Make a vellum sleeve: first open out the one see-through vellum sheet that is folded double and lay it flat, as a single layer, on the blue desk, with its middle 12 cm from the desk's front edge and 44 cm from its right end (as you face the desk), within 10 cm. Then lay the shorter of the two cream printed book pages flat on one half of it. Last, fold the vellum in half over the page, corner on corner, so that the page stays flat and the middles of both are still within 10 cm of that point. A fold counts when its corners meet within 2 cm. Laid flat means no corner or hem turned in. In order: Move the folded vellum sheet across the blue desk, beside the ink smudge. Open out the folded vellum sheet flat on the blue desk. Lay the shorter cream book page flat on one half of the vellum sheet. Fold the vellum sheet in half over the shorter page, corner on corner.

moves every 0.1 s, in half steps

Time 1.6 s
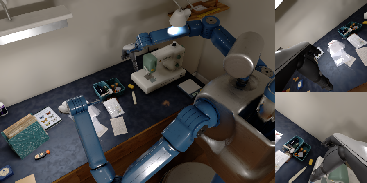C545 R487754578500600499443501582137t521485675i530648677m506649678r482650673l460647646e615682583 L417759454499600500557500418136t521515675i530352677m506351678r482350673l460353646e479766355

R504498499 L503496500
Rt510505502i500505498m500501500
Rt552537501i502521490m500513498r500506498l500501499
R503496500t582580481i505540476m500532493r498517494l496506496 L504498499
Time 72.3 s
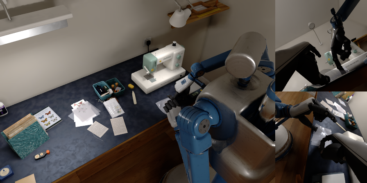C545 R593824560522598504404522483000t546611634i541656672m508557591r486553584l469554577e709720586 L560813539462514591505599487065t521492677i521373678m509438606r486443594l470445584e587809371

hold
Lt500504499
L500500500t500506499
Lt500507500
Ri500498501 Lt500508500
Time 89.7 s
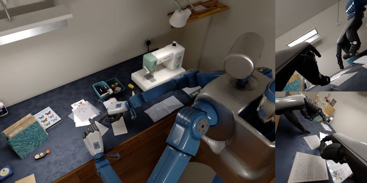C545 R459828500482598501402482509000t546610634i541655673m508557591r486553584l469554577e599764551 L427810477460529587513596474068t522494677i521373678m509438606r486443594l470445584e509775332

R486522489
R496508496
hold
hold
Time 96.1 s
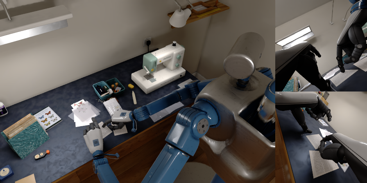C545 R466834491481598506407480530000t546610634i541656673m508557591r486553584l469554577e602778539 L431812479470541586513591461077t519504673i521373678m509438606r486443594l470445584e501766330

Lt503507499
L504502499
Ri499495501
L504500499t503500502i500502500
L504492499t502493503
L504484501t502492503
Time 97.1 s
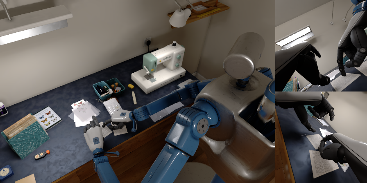C545 R466834491481598506407480530000t546610634i541656672m508557591r486553584l469554577e602778539 L432808481470541586513591461066t521494677i521376678m509438606r486443594l470445584e500765330

Lt500498500i500499500
Ri500495502 Lt500498500
hold
L503504497
L502514493
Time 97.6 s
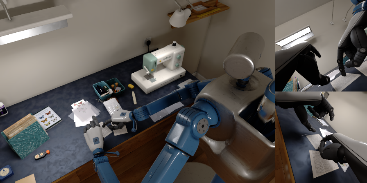C545 R466834491481598506407480530000t546610634i541656672m508557591r486553584l469554577e602778539 L432809481470541586513591461065t521493677i521375678m509438606r486443594l470445584e501765330

L502522493
L501520496
Ri499495502 L503514500
hold
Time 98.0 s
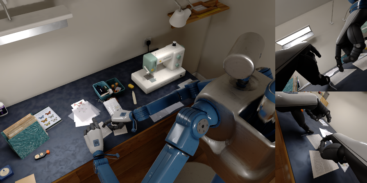C545 R466834491481598506407480530000t546610634i541656672m508557591r486553584l469554577e602778539 L431813480470541586513591461065t521493677i521375678m509438606r486443594l470445584e501767331

hold
Ri500495502
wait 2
L501500499
L501502499
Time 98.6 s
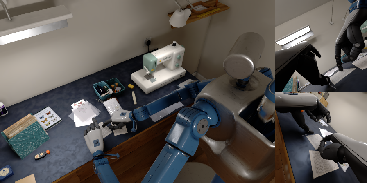C545 R466834491481598506407480530000t546610634i541656672m508557591r486553584l469554577e603778539 L431813480470541586513591461065t521493677i521375678m509438606r486443594l470445584e501767331

L503504500
L503504500
L503506500
hold
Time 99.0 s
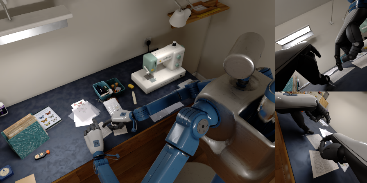C545 R466834491481598506407480530000t546610634i541656672m508557591r486553584l469554577e603778539 L432814480470541586513591461062t521490677i521375678m509438606r486443594l470445584e501767331

Lt500503500
Lt500504500
Lt500505500
hold
Lt500506499
R506504494500502497500i500496502 L497502500t500507499
R511504486500508497500 L492504500
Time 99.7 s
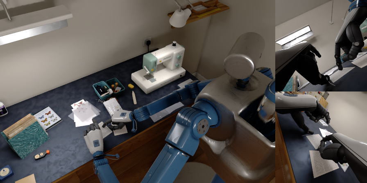C545 R466834491480598506407480531000t546610634i541657672m508557591r486553584l469554577e603778539 L431814480470541586513591461062t522489676i521375678m509438606r486443594l470445584e501767331

R514502478500510497500 L487504498t499508500
R516502476500510497500 L486502497
R516504476500510497500 L484502498t497510500
R516504476500512497500i499495501 L484502498
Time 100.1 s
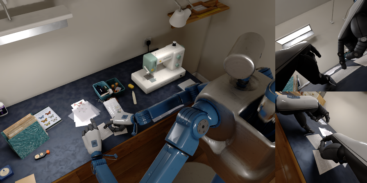C545 R469834486481598507410479538000t546610634i541657673m508557591r486553584l469554577e603781535 L428814480470541586514591461062t523490677i521375678m509438606r486443594l470445584e499767332

R512502480 L489504500t496510499
R507502490 Lt496510499
Lt495511498
Ri500496501
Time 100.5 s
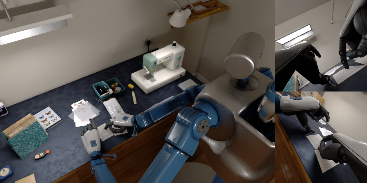C545 R470834484481598508411479540000t546610634i540656672m508557591r486553584l469554577e603783533 L427814480471541586514591461062t523490677i521375678m509438606r486443594l470445584e498767333

Lt495512498
R506502494i501496502
R517502475499502496500 Lt495513499
R532502452500504497500
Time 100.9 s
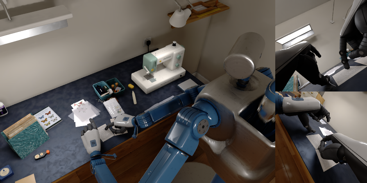C545 R471834482481598507411480541000t546610634i541656672m508557591r486553584l469554577e603783532 L427814480471541586514591461063t522491676i521375678m509438606r486443594l470445584e498767333

R543504436500504497500 Lt494513499
R548504428
R550504429 Lt494513498
R549504430i500495501
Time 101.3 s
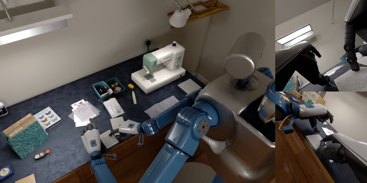C545 R481834468481598508412479542000t546610634i541656672m508557591r486553584l469554577e605789525 L427814480471541586514591462064t522491676i521375678m509438606r486443594l470445584e498767333

R546504436i500495501
R536504451
R522504471 Lt495512499
Lt495511498
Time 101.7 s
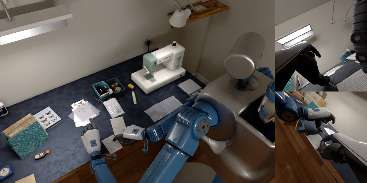C545 R486834460481598509412479542000t546610634i541656672m508557591r486553584l469554577e607793520 L427814480470541586514591462064t521491676i521375678m509438606r486443594l470445584e498767333

Lt495510498
R503502500499500496500
Re490492501 Lt497510499i500501500
R503488500 L500490497t499502501i500505500
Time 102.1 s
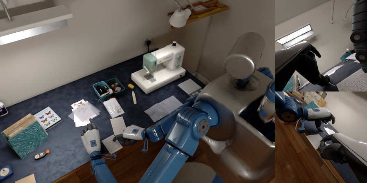C545 R486834460481598508412480543000t546610634i541656672m508557591r486553584l469554577e607793520 L427814480470541586514591461062t521490676i521375678m509438606r486443594l470445584e498767333

R503470500 L501468496t500497501i500508500
R508454509500498497500i499497502 L514460480503500503500t501492501i500510500
R518448519500494497500i500503499 L532466458507500504500t501489500i500511500
R536458540500488494500i500504499e516482557 L553488431510500504500t501489500i500511500
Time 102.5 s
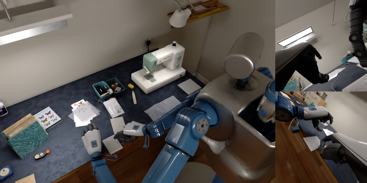C545 R488826462483598508410481540000t546610634i541653673m508557591r486553584l469554577e606791523 L430809474470539587512592463048t521483677i521388678m509438606r486443594l470445584e501763328

R550470560500482494500e537478584 L563498413514500506500t500490500i500511500
R561480580500476494500e558474603 L569506405514500506500t500490500i500511500
R567482586499474493500i500501500e571468607 L571508403515498504500t500490500i500511500
R571480587499472490500 L571510403515500504500t500490500i500511500
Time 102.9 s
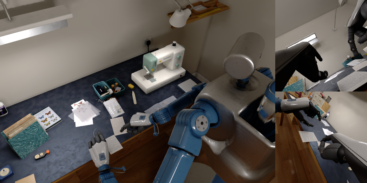C545 R500822477486599505404485525000t546610634i541656673m508557591r486553584l469554577e617786542 L444809456467530590510595471029t522470677i522402678m509438605r486443594l470445584e513760317

R571478587499472490500 L572510402517500506500t500490500i500505500
R571480587499474493500e581448597 L572512405517500506500t500490500i500505500
R570480586499474493500 L575520410517500506500t500495499i500507499m500500499r500500499
R570480586499474493500 L570534432517500506500t500501500i499500500m499500500r500500501e545518495
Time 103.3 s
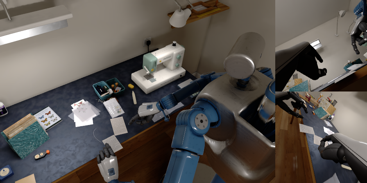C545 R514818494489599503401489506000t546610634i541656673m508557591r486553584l469554577e634776562 L457812437466519592505598481015t522460676i522410678m509438605r486443593l470445584e526758310

R570480586499472490500 L566550458517502506500t500499500i500501500r500500501e537544515
R570482589499472490500 L558564485517502506500t500494499i501505499r500500499e529566533
R568484584497474491500 L554572504515502504500t502480495i503519494m500500496r500500496l500499497
R565490576496480493500 L546568513513502504500t499500500i499499500m500501500r500500499l500500501
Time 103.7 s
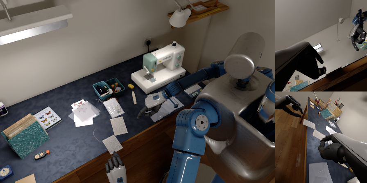C545 R526815509493600502401493490000t546610634i541656673m508557591r486553584l469554577e651762577 L467823434465509593502600491005t522454675i523416676m508438604r486443593l470444583e534769315

R560496564497484494500 L539556515511502503500t499505502m500500501r500500501l500500501
R554506556 L525538509t499509503
R552512550 L513518504501502501500i500496501
R552518545499500499500e564478511 L504502501
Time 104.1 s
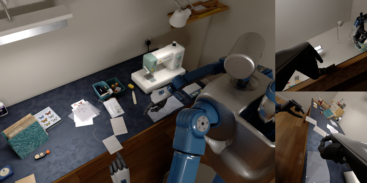C545 R538816521495600500402495483000t546610634i541656673m508557591r486553584l469554577e666755582 L472831436466503594500600497013t521458677i522410678m509438606r486443593l469444584e537778322

R550518543 Lm499501500
R548520540 L503498500
R543518536
R531512523 Li500499500
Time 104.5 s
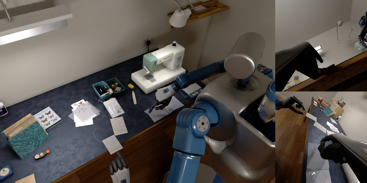C545 R546819529495600500402495483000t546610634i541656673m508557591r486553584l469554577e679752583 L473831436466503594500600496013t521458677i523410678m508438606r486443593l469444584e536778321

R515504510
hold
Li500499500m499500500
hold
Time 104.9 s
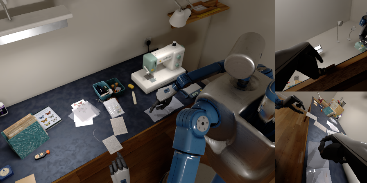C545 R548820530496600500402496483000t546610634i541656673m508557591r486553584l469554577e681751583 L472831436466503594500600496013t521458677i523410678m507438606r486443593l469444584e536778321

R501504501 L501498504
R496518501 L495498521501498499500i501499501m498500499
R490532501 L488498537m499500499
R492534500 L484496546501500499500i501499500
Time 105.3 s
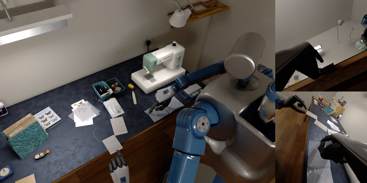C545 R547825530496600500402496483000t546610634i541656673m508557591r486553584l469554577e679753583 L471831441465503594501600497013t521458677i525410679m506438606r486443593l469444584e536780323

R496530501 L485496545m499500500
R500526500 L487498544
R503522500 L491498537i500499500
R504514499 L495498521i500499500
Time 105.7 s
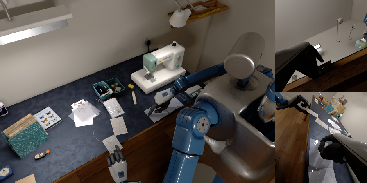C545 R546830530496600500402496483000t546610634i541656673m508557591r486553584l469554577e679756581 L468831449466503594501600497013t521458677i525410678m506437606r486443593l469444584e534784328

L500498506i501499500m499501500
hold
Ri500499500 Lm498501500
hold
Li501499501
R503502500 Lm499500499
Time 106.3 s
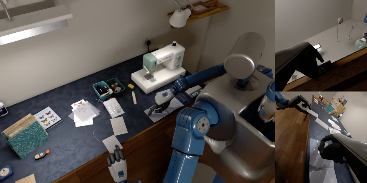C545 R546830530495600500402495483000t546610634i541657672m508557591r486553584l469554577e679756581 L468831450466503594501600497013t521458677i527410678m504438606r486443593l469444584e534784328

R503504500i500498500 Li501499500m498500499
hold
hold
Ri499497501 Li500498500m498500500
hold
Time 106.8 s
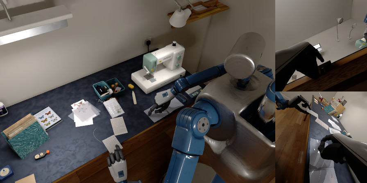C545 R546831530495600499402495483000t546610634i541657671m508557591r486553584l469554577e680756581 L468831450466503594501600497013t521458677i529410678m502438606r486443594l469444584e534784328

Li501499500
Ri499497502 Li500499500
R503502500
Ri500496502
R503504500
R503506500
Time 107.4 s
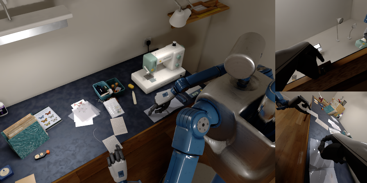C545 R546831530494600499402494483000t546610634i541657672m508557591r486553584l469554577e680756581 L468831450466503594501600497013t521458677i530409678m502438606r486443594l469444584e534784328

hold
hold
hold
hold
Ri499496502 Lt500497500i499496500
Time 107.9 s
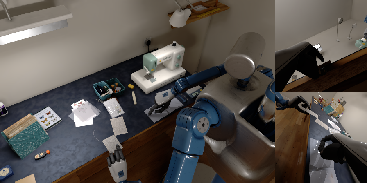C545 R546831530494600499402494483000t546610634i541656672m508557591r486553584l469554577e680757580 L468831450466503594501600497013t521458677i530409678m502438606r486443594l469444584e534784328

Lt500494500i499498500
hold
Lt500495500i499498500
R503506500i500497501 Lt500495500
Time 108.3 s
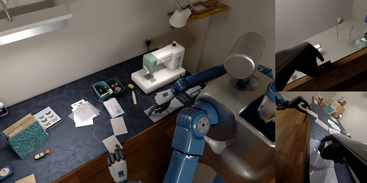C545 R546831530494600499402493483000t546610634i541656673m508557591r486553584l469554577e680757580 L468831450466503594501600497008t522452677i530406678m502438606r486443594l469444584e534784328

Lt500495500r499500500
Lt499495500i499494500
Ri500496501 Lt499495500i499494500
Lt500495500i499494500
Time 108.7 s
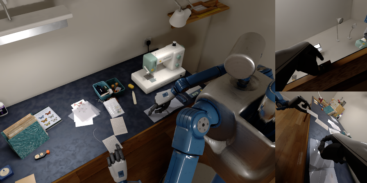C545 R546831530493600499402493483000t546610634i541656672m508557591r486553584l469554577e680757580 L468831450466503594501600497005t521445677i530399678m501438605r485443594l469444585e534784328

Lt500495500i497494500m501500500
Ri499496501 Lt500495500i496494500m502500500
Lt500495500i496495500m503500500r501500500
Lt500495500i497497500m503499500
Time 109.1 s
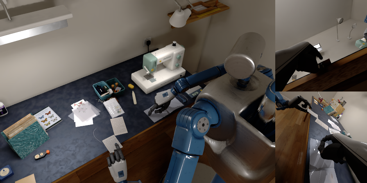C545 R546831530494600499402494483000t546610634i541656672m508557591r486553584l469554577e680757580 L468831450466503594501600497003t521439677i526392678m504439605r486443594l469444585e534784328

Lt500499499m503499500
Lt500496498i498505500m502500498r500500498l501500499
Lt500499500i498500500m502500500r500500501l501500500
R503506500 Li498502500m501500501r500500501
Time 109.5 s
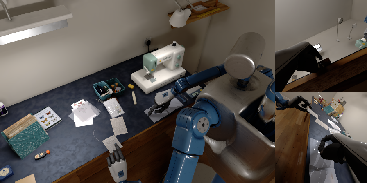C545 R546831530494600499402494483000t546610634i541656672m508557591r486553584l469554577e680757580 L468831450466503594501600497000t521436676i524393678m507438604r486443593l470444584e534784328

Li499503500r500500501
Li499504500m501500501
Ri500496502 Li499504500
Li499504500
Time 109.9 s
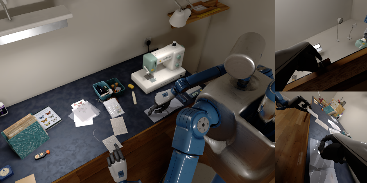C545 R546831530493600499402493483000t546610634i541656672m508557591r486553584l469554577e680757580 L468831450466503594501600497000t521437677i522397678m508439605r486443594l470444584e534784328

Li499504500m501500500
Li499505500
Li499505500
Li500505500
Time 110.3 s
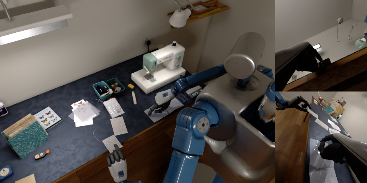C545 R546831530493600499402493483000t546610634i541656672m508557591r486553584l469554577e680757580 L468831450466503594501600497000t521437677i521402678m509439605r486443594l470444584e534784328

Li500506500
Li500506500
Li500506500
Li500506500
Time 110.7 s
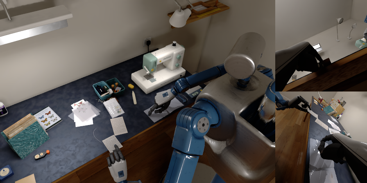C545 R546831530493600499402493483000t546610634i541656672m508557591r486553584l469554577e680757580 L468831450466503594501600497000t521437677i522409678m509439605r486443594l470444584e534784328

Ri499497502 Li500506500
Li500506500
Ri499497501 Li501506500
Ri500498500 Li501506500
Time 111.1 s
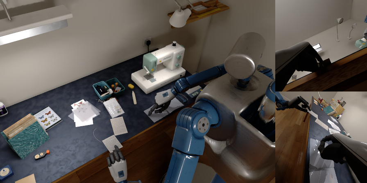C545 R546831530493600499402493483000t546610634i541656673m508557591r486553584l469554577e681757580 L468831450466503594501600497000t521437677i522416679m509439605r486443594l470444584e534784328

Ri500499500 Li501506500
Ri499497501 Li501507499
Li501508499
Li501508499
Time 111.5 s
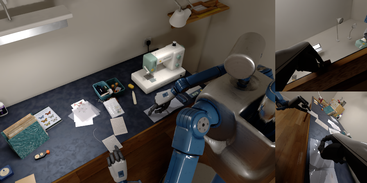C545 R546831530493600499402493483000t546610634i541656672m508557591r486553584l469554577e680757580 L468831450466503594501600497000t522440678i523420679m509439605r486443594l470444584e534784328

Lt500494498i501506498
Ri500497501 Lt500489497i501510497m500500497r500500497l500500498
Lt501485495i502513495m500501495r500500496l501500496
Lr500500496
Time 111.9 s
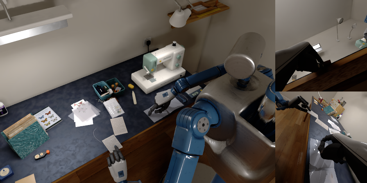C545 R546831530493600499402493483000t546610634i541656672m508557591r486553584l469554577e680757580 L468831450466503594501600497000t522440678i523420679m509439602r486443591l470444582e534784328

Lt501486495m500500495r500500496l501499496
Lm500500495r500500496l501499496
Lr500499496
Lm500500496r500499496l500499497
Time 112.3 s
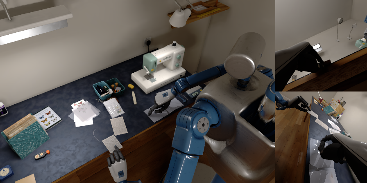C545 R546831530493600499402493483000t546610634i541656672m508557591r486553584l469554577e680757580 L468831450466503594501600497000t522440678i523420679m509439596r486443586l471443577e534784328

Lm500500496r500499496l500499497
Lm500500496r499499496l500499497
R503494500501500499500 Lm500499496r499499497l500499497
R503484500501500496500 Lr499499497
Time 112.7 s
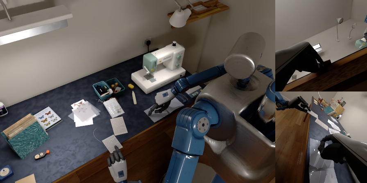C545 R546830530493600499402493483000t546610634i541654673m508557591r486553584l469554577e681757580 L468831450466503594501600497000t522440678i523420679m509438591r486442581l470442574e534784328

R504472499 Lm500498498r500498498l500499498
R506460500501500496500i500501500 Lm500498498l500499499
R510454504i500502499 Lr500498499
R513458507i500502499 Lr499498499
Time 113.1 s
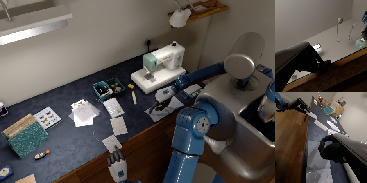C545 R547823531495600500402495483000t546610634i541655673m508557591r486553584l469554577e680753582 L468831450466503594501600497000t522440678i523420679m509436589r486440580l469440572e534784328

R511466506
R508482506
hold
hold
R501498499
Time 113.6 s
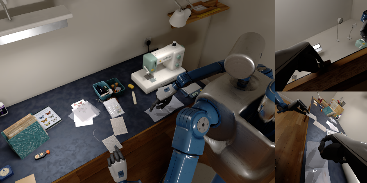C545 R548820532496600500402496483000t546610634i541656672m508557591r486553584l469554577e681751583 L468831450466503594501600497000t522440678i523420679m509436589r485439579l469440572e534784328

hold
Le484492498
Le460482497
L501496501e443474496
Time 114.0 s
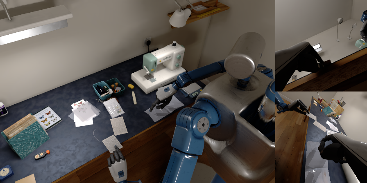C545 R548820532496600500402496483000t546610634i541656672m508557591r486553584l469554577e681751583 L468831450466503594501600497000t522440678i523420679m509436589r485439579l469440572e531782328

Le439472498
Le439472501
Le438472505
Le438472508
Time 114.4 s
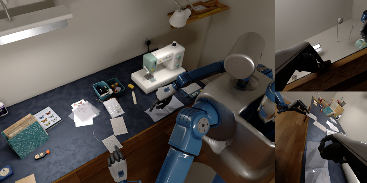C545 R548820532496600500402496483000t546610634i541656672m508557591r486553584l469554577e681751583 L468831450465503594501600497000t522440678i523420679m509436589r485439579l469440572e519777328

Le440474511
Le443474513
Le443476516
Le445476518
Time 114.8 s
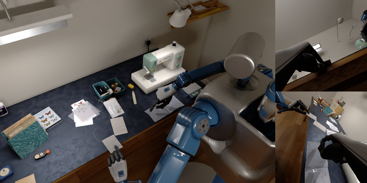C545 R548820532496600500402496483000t546610634i541656672m508557591r486553584l469554577e681751583 L468831450465503594501600497000t522440678i523420679m509436589r485439579l469440572e507771330

Le447478521
Le450478521
Le453480523
R507498502 L503494500e456480521
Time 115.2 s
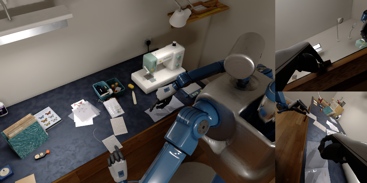C545 R548820532496600500402496483000t546610634i541656672m508557591r486553584l469554577e681751583 L468831450465503594501600497000t522440678i523420679m509436589r485439579l469440572e497767334

R520494514 L504474504e462470509
R535490530 L508452509
R552486547 L515432516
R566484559 L527424522
